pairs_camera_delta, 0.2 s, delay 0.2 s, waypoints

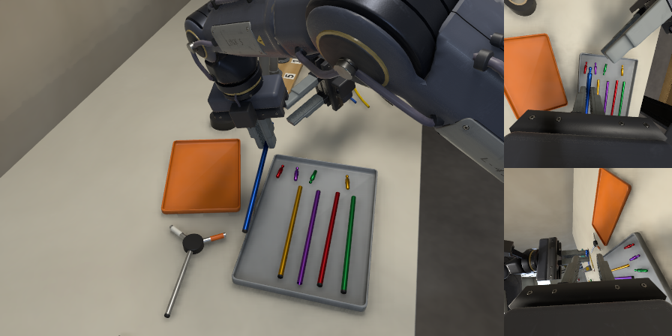R 71 -103 779, -75 64 -18, 32 59 74, 32. L 23 -47 740, 30 61 73, 93 -2 -37, 8. Camera 572, -2 -75 -66

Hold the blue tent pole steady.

R: position x=-8 y=+5 z=-2 rotation rx=-0.7 ry=-0.9 rz=+1.4 | L: position x=+1 y=+0 z=+1 rotation rx=+0.1 ry=-0.1 rz=+0.0 grip=-8
